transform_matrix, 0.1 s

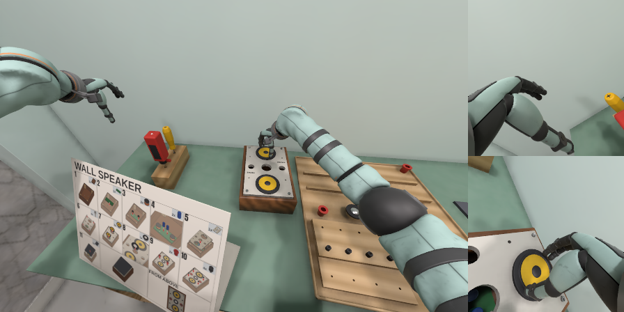R 716 -21 105, 0 -1 -100, 87 50 0, 56, tips 13 6 105, 17 75 106, 3 76 105. L 610 438 317, 37 7 -93, -91 -18 -38, 81, tips 13 8 104, 18 -86 105, 3 -87 105. Base. Head 9 29. Camera 207 16 522, 73 13 -67, 15 -99 -3
right matrix: -0.498 0.867 0.001 0.716 0.867 0.498 -0.006 -0.021 -0.005 -0.002 -1.000 0.105; gripper: 0.056; thumb: 0.013 0.006 0.105; index: 0.017 0.075 0.106; middle: 0.003 0.076 0.105
left matrix: 0.197 -0.908 0.371 0.610 -0.980 -0.184 0.072 0.438 0.003 -0.378 -0.926 0.317; gripper: 0.081; thumb: 0.013 0.008 0.104; index: 0.018 -0.086 0.105; middle: 0.003 -0.087 0.105
base: 0.000 0.000 0.000
head: 0.152 0.500

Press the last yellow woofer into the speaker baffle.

right matrix: -0.498 0.867 0.001 0.716 0.867 0.498 -0.006 -0.021 -0.005 -0.002 -1.000 0.104; gripper: 0.057; thumb: 0.013 0.004 0.105; middle: 0.003 0.075 0.105
left matrix: 0.197 -0.908 0.371 0.610 -0.980 -0.183 0.072 0.437 0.002 -0.377 -0.926 0.317; index: 0.018 -0.087 0.105; middle: 0.003 -0.086 0.105
